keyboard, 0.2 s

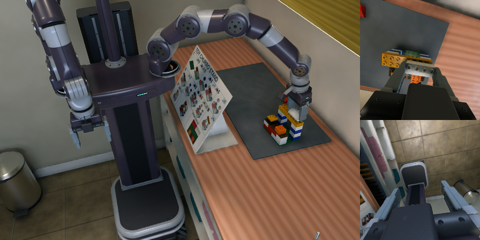R -342 751 765, 0 100 0, -96 0 -27, 94. L 417 830 957, 13 99 3, 34 -1 -94, 62. Base. Camera 975, -4 66 75, 100 6 0

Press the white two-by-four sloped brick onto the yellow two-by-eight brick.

L> x10
